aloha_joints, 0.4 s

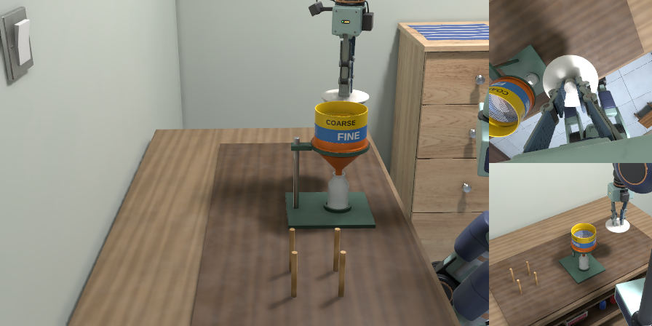R joints -13 3 -8 120 0 56 5, 395 37 246, 1 -1 -100, 0 -100 1, 22. Torso joints 337. Base. Camera 178 1444 637, 29 -88 -38, -95 -31 -2
[-0.234, 0.056, -0.134, 2.098, 0.002, 0.980, 0.096, 0.16, 0.337, 0.000, 0.000, 0.000]

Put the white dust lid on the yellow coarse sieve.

[-0.344, 0.019, -0.025, 1.973, -0.002, 1.148, 0.316, 0.10, 0.337, 0.000, 0.000, 0.000]
